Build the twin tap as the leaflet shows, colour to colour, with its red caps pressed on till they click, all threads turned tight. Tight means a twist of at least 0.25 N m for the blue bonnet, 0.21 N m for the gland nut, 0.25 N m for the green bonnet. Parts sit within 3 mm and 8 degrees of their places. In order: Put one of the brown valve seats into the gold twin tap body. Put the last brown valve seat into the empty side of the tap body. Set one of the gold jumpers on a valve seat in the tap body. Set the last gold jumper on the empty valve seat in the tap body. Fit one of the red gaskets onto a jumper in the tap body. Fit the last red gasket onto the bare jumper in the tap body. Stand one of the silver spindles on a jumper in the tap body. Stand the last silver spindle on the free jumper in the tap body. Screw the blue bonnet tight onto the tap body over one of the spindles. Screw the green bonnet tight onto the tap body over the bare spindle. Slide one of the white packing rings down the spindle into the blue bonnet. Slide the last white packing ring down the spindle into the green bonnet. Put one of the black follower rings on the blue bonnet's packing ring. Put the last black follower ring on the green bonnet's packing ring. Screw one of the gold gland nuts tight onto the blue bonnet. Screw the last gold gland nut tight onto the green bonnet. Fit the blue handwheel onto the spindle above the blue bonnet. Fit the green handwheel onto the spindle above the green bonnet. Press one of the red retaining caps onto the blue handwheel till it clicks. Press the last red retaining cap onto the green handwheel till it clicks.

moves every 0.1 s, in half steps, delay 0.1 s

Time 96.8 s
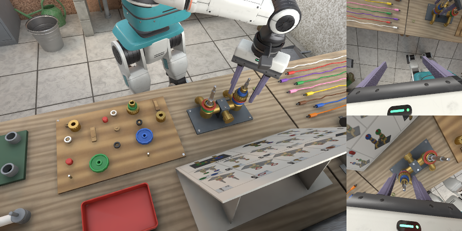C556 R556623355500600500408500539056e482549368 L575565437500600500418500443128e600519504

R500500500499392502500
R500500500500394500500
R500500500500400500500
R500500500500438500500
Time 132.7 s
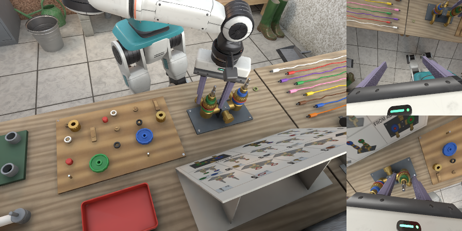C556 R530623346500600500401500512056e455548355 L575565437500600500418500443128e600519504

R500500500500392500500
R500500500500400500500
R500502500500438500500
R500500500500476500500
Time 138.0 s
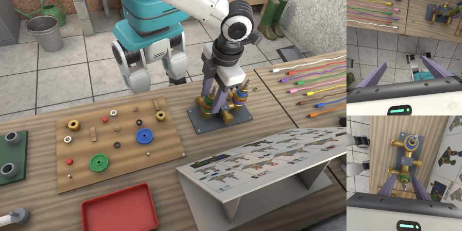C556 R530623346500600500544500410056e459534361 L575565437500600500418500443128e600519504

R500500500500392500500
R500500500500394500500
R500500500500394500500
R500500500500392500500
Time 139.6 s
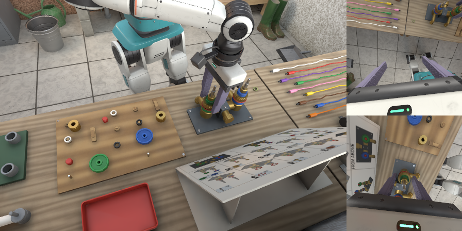C556 R530624346500600500449500586056e456546356 L575565437500600500418500443128e600519504

R500500500500392500500e501506498
R500500500499394502500
R500500500499394502500
R500502500500392500500
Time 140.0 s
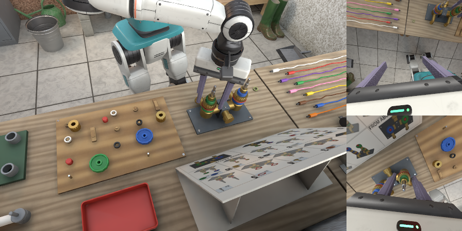C556 R530623346500600500403500522056e455548355 L574565437500600500418500443128e600519504

R501500498500392500500
R498500499500400500500
R500500500500438500500
R500500500500478500500
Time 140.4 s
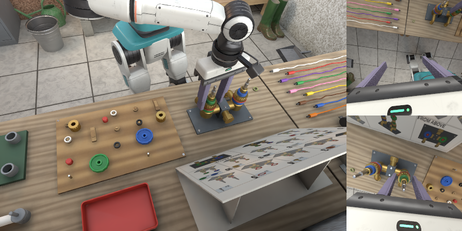C556 R530623346500600500415500447056e455551355 L575565437500600500418500443128e600519504

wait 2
R500500500500500500460
R500500500500500500460
R500500500500500500460
hold
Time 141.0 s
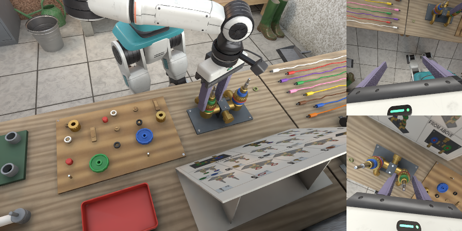C556 R530623346500600500421500439056e455551355 L575565437500600500418500443128e600519504

R500500500500500500460
R498500499499500502490
R498500499499508502490e506492502
R498500499499544502490e503486503
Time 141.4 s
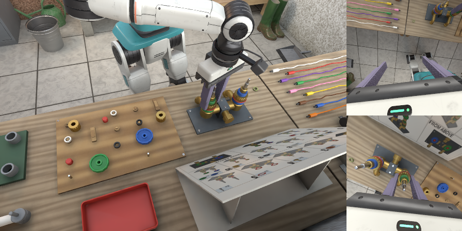C556 R530624346500600500421500439041e455551355 L575565437500600500418500443128e600519504

R498500499500582500500
R498500499500600500500
R500500500500604500500
R500500500500604500500
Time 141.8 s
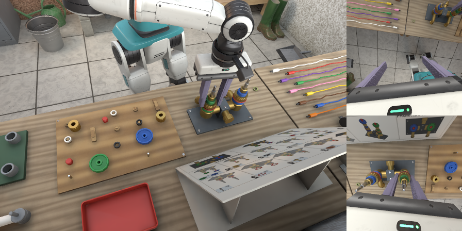C556 R530624346500600500400500494041e455549355 L575565437500600500418500443128e600519504

R500500500500604500500
R500500500500606500500
R500500500500606500500e503486503
R500500500500604500500
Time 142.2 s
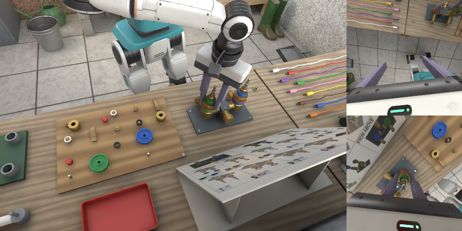C556 R530624346500600500426500567041e455548356 L574565437500600500418500443128e600519504

R500500500500604500500
R501500498500604500500
R501500498500598500500
R501500498500562500500
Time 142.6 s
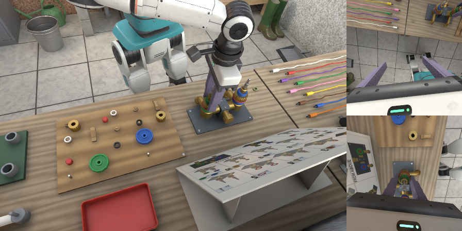C556 R530624346500600500492500600042e456545356 L574565437500600500418500443128e600519504

R501500498500528500500
hold
hold
R498500499500502500510
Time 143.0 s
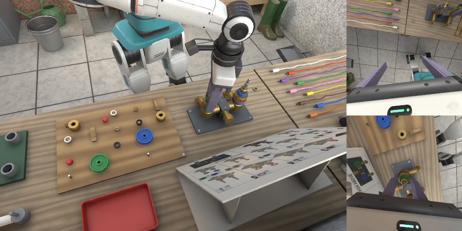C556 R530624346500600500510500599043e456545356 L575565437500600500418500443128e600519504

R498500499500502500509
hold
hold
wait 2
R502498501
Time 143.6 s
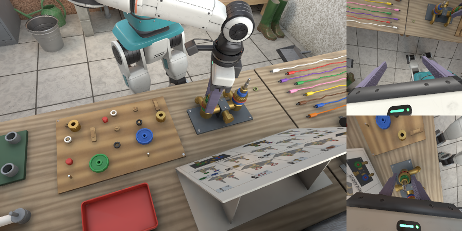C556 R529624346500600500511500599052e456545356 L574565437500600500418500443128e600519504

R498482499500496500500
R492464499500488500500e488476504
R476454495500482500500
R459452490500478500500
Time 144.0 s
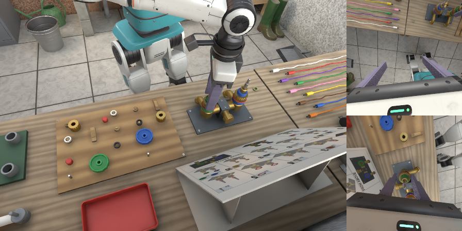C556 R528618346500600500505500600052e455543357 L575565437500600500418500443128e600519504

R441462485500476500500
R426476481500472500500
R408488476500468500500
R398498474502464501500
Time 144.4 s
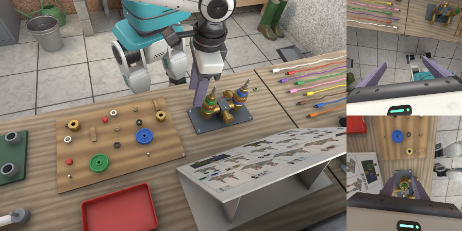C556 R514611342500600499486501599052e443539355 L575565437500600500418500443128e600519504

R394506474502464501500
R392512473499462502500
R393516471499462502500e407518516
R394520474501462503500e414518521
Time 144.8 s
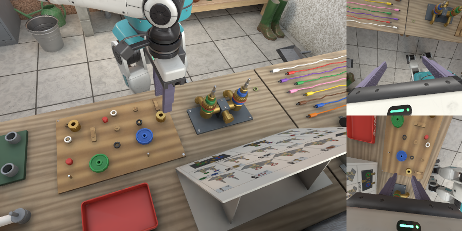C556 R491613337501600499459501591052e421543356 L575565437500600500418500443128e600519504

R394524474501462503500
R395526472500462500500
R395528472500464500500
R396528475499462502500
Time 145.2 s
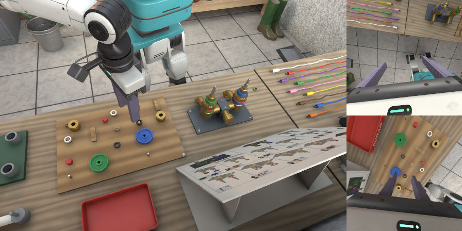C556 R468618331501600500435501576052e401549362 L575565437500600500418500443128e600519504

R397528473501462503500
R397530473501462503500
R397532473499462502500
R398532474499462502500
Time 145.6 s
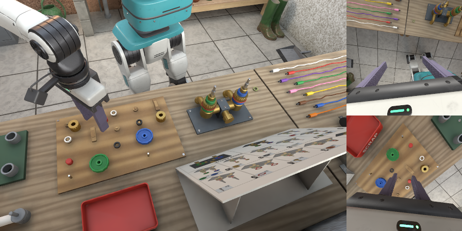C556 R445625325500600500416500555052e387556370 L575565437500600500418500443128e600519504

R408532476499466502500
R422532479499470502500
R445530486500478500500
R469526492500484500500
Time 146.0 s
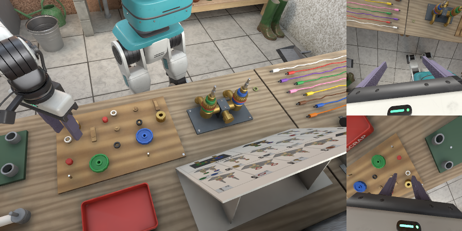C556 R427632320500600500406500533052e379561377 L574565437500600500418500443128e600519504

R488516497
R496504498
hold
hold
R502512501
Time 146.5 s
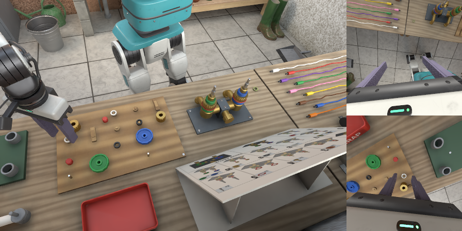C556 R424634320500600500404500528052e378561379 L575565437500600500418500443128e600519504

R502526501
R502528501
R500520500
hold
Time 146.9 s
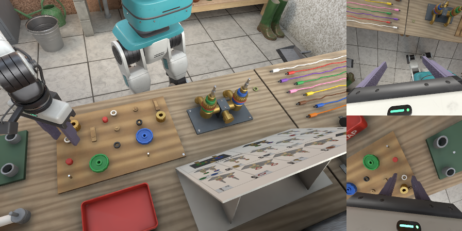C556 R424639320500600500404500528052e378562378 L574565437500600500418500443128e600519504

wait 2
R500500500500500500460
R500500500500500500460
R500500500500500500460
R500500500500500500460
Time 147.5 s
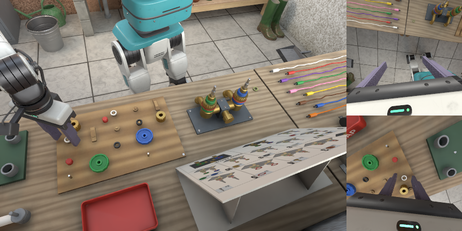C556 R424640320500600500404500528051e378562378 L575565437500600500418500443128e600519504

R500500500500500500472
hold
R504492502
R507478503500498500500
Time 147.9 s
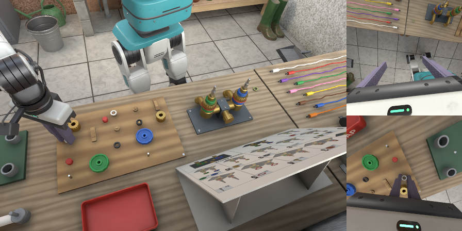C556 R424640320500600500404500528019e378562378 L575565437500600500418500443128e600519504

R521464506500496500500
R543460511500494500500
R567458516500490500500
R584460521500488500500e532476470
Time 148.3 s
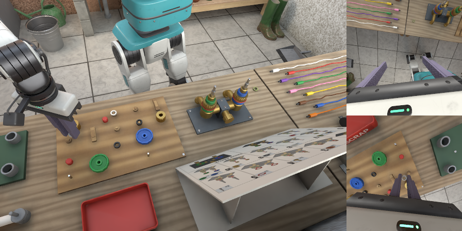C556 R431632322500600500403500525019e379561377 L574565437500600500418500443128e600519504

R593462525500488500500e540470465
R596466528500488500500e546472462
R597468527500486500500e553474461
R597466527501486498500e559470461
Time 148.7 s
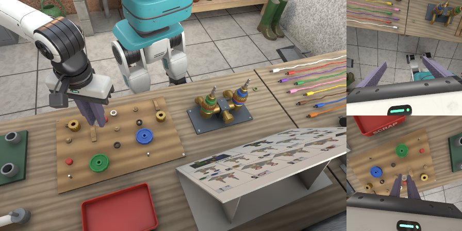C556 R451624327499600499401500516019e387555370 L575565437500600500418500443128e600519504

R597466527501488498500e562468465
R597466527501488498500
R597468527501488498500
R597468527500488500500
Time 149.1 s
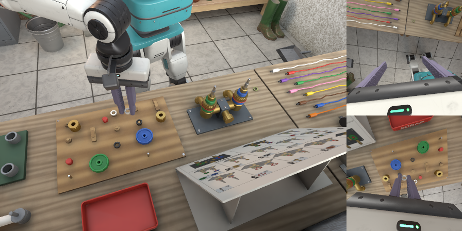C556 R472616333500600500400500506019e401549362 L575565437500600500418500443128e600519504

R596468524500488500500
R598466525501486498500
R597466527501486498500e583470488
R595466526500488500500e587468494
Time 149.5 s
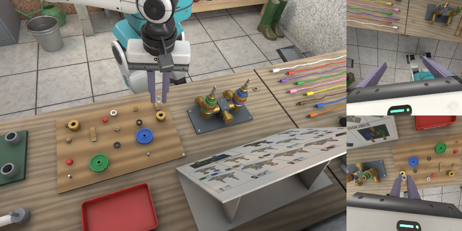C556 R494609338500600500400500496019e418543356 L575565437500600500418500443128e600519504

R595466526500488500500e587474499
R597468527501488498500e589480504
R597468527499488497500
R598468525499488497500
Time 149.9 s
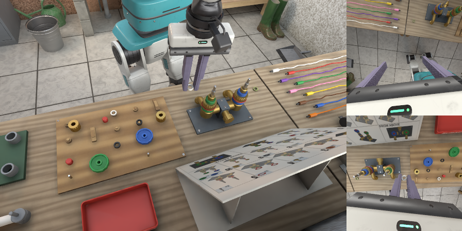C556 R515602344499600500401499487019e438537356 L575565437500600500418500443128e600519504

R597470527500486500500
R597472527500486500500
R600478526498488499500
R598484525499488497500
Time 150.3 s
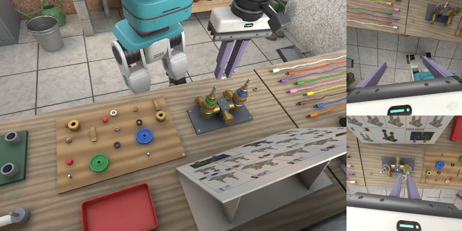C556 R536596350499600501403499477019e460535361 L575565437500600500418500443128e600519504

R588494523499490497500
R572506519499492497500
R549516511498492499500
R528522505
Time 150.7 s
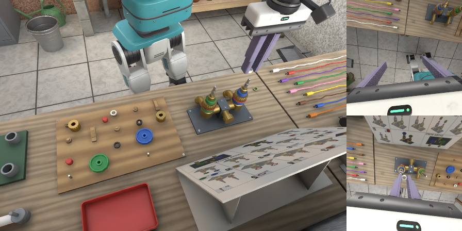C556 R553595355500600501405500470019e480537370 L575565437500600500418500443128e600519504

R513520501
R502510501501498498500
R500502500
R500498500500500500500
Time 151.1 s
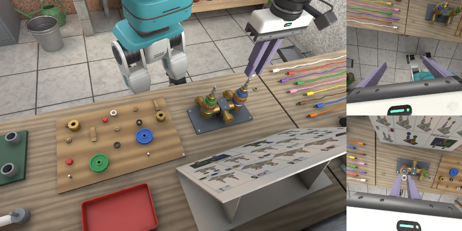C556 R556599355500600500405500468019e483539372 L575565437500600500418500443128e600519504

hold
R500506500
R498518499
R499526497
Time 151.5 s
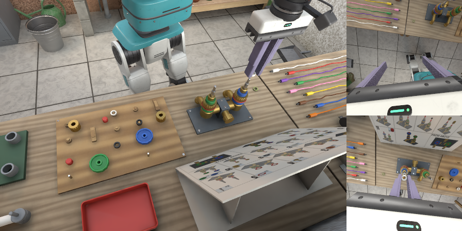C556 R556599355500600500405500468019e483540372 L575565437500600500418500443128e600519504

R501526498
R502526501
R500526500
R498522499
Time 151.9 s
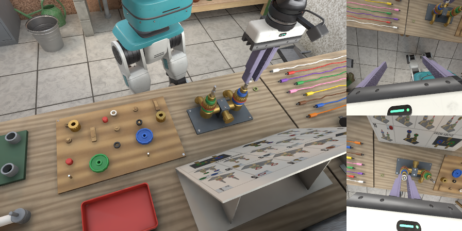C556 R556605355500600500405500468019e483542370 L575565437500600500418500443128e600519504

R500518500
R500520500
R500524500
R500524500
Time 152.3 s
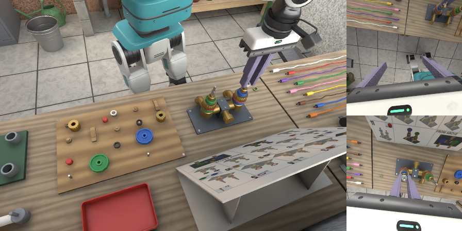C556 R556610355500600500405500468019e482544369 L575565437500600500418500443128e600519504

R500520500
R500514500
hold
R500502500
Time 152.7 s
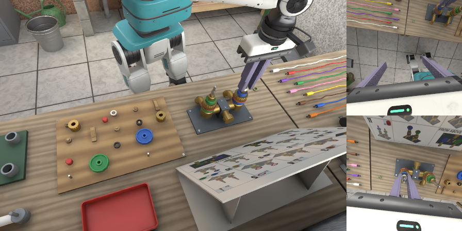C556 R556614355500600500405500468019e482546369 L575565437500600500418500443128e600519504

hold
hold
R500502500500500500513
hold
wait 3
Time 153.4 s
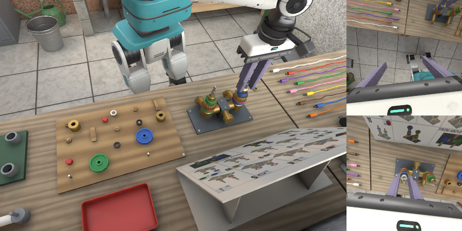C556 R556614355500600500405500468032e482546369 L574565437500600500418500443128e600519504

hold
R500488500
R500472500e502482505
R500454500e503472510
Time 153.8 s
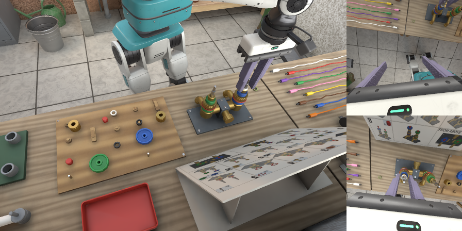C556 R556612355500600500405500468032e482546369 L575565437500600500418500443128e600519504

R498444499500502500500
R487446499500504500500
R473456498500504500500
R450470495500508500500
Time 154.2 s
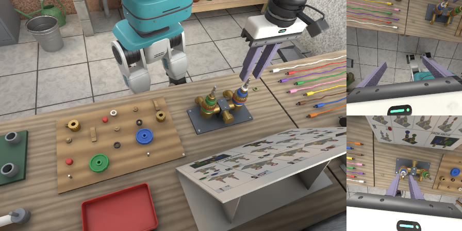C556 R554601355500600500405500470032e481540370 L575565437500600500418500443128e600519504

R425482493500510500500
R409494491500512500500
R401502490502512501500
R397510488502512501500
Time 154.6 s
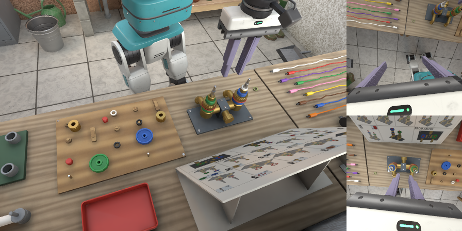C556 R538598353501600499403500477032e465535362 L574565437500600500418500443128e600519504

R394514489501514503500e397494477
R394518489501514503500
R398518491502514501500
R398522491502514501500
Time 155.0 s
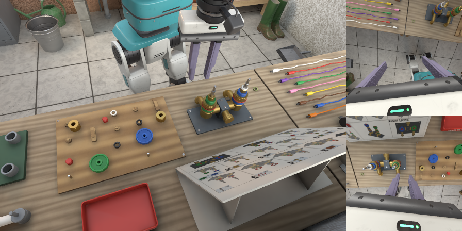C556 R515601351501600499401500487032e443535357 L575565437500600500418500443128e600519504

R396520490501512503500
R396522490501512503500
R398524491501514503500
R401528490499514502500
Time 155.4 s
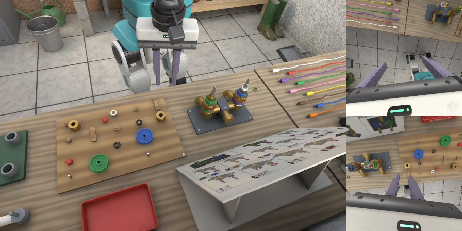C556 R493606349500600500400500497032e420539357 L575565437500600500418500443128e600519504

R402532490500512500500e409528528
R404536491502512501500
R407542490501514503500
R415552491501512503500
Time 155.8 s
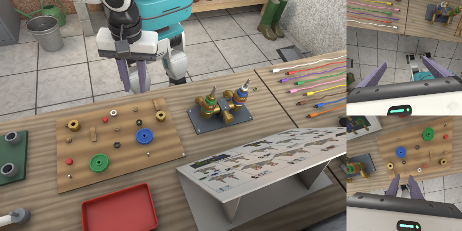C556 R471613347501600500400501507032e400546363 L574565437500600500418500443128e600519504

R424560491500512500500
R438564494500512500500
R456566497499510502500
R475560498499508502500
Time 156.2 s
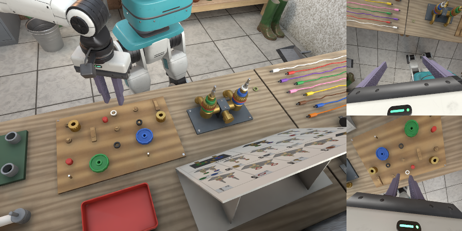C556 R456626345501600500401501516032e386556371 L574565437500600500418500443128e600519504

R488544497500506500500
R496526498500504500500
hold
hold
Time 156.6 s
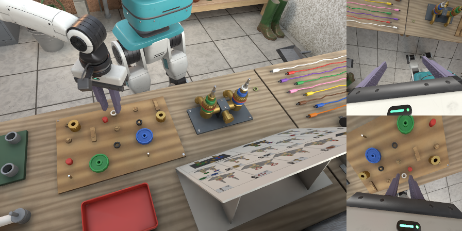C556 R454635345500600500402500520032e384558372 L574565437500600500418500443128e600519504

hold
hold
R500514500
R500526500
R498526499
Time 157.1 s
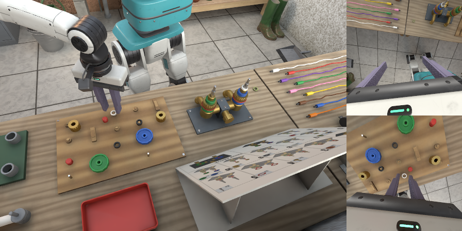C556 R454636345500600500402500520032e384558372 L575565437500600500418500443128e600519504

R500518500
R500510500
hold
hold
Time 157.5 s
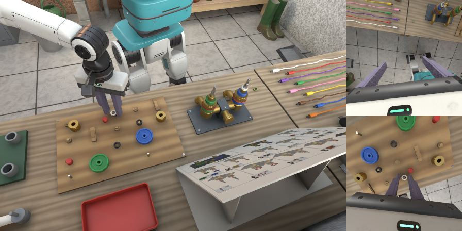C556 R454640345500600500402500520032e385559372 L575565437500600500418500443128e600519504

hold
R500500500500500500468
hold
hold
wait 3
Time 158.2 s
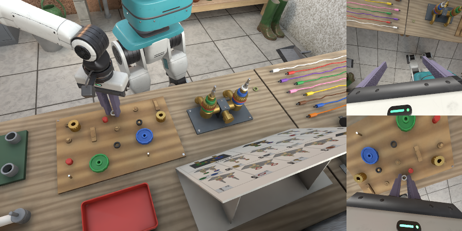C556 R454640345500600500402500520019e385559372 L575565437500600500418500443128e600519504

R502490501
R504474500500498500500
R519458501500494500500
R540448501500488500500e528472479
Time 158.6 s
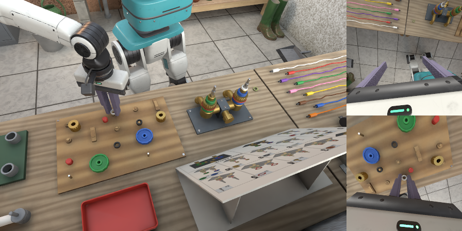C556 R454637345500600500402500519019e385559372 L575565437500600500418500443128e600519504

R562444502500484500500
R578444499500484500500
R588448501500484500500
R592452503500482500500
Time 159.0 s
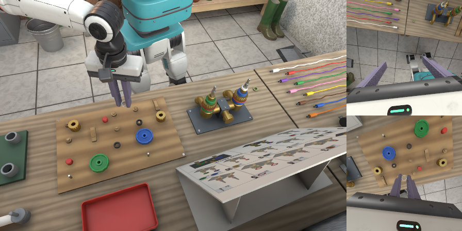C556 R466626345500600500400500509019e394552365 L575565437500600500418500443128e600519504

R594454504500482500500
R594456502500482500500
R594458502501482498500
R594458502501482498500e590468487
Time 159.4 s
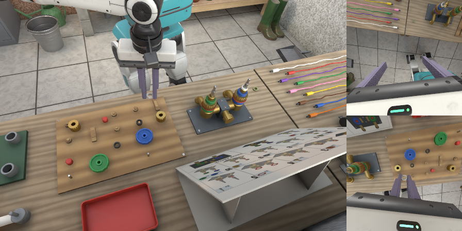C556 R487615346499600500400499496019e413544358 L575565437500600500418500443128e600519504

R594458502500482500500
R594456502498484499500
R592458501499484497500
R592458501499482497500
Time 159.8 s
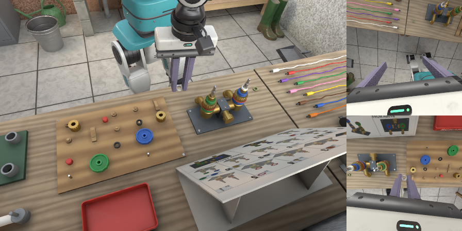C556 R507606346499600500402499483019e433538356 L575565437500600500418500443128e600519504

R584466502500484500500
R571474501498488499500
R551488501499492497500
R530500499499494497500
